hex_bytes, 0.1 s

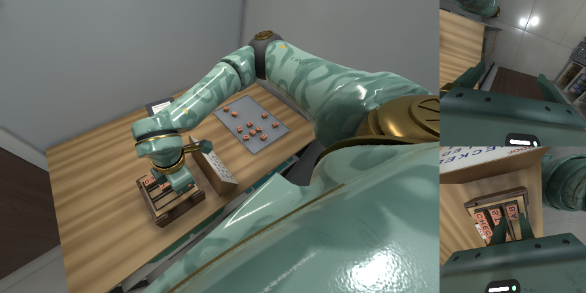R -107 446 180, 0 100 0, 59 0 -81, 26. L -520 212 -171, 0 100 0, -76 0 -65, 110. Base. Head -40 56. Camera 560, 0 83 56, 100 0 0

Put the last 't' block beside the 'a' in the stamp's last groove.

8D37767A581681179AB85800800800800800800000800800800800800
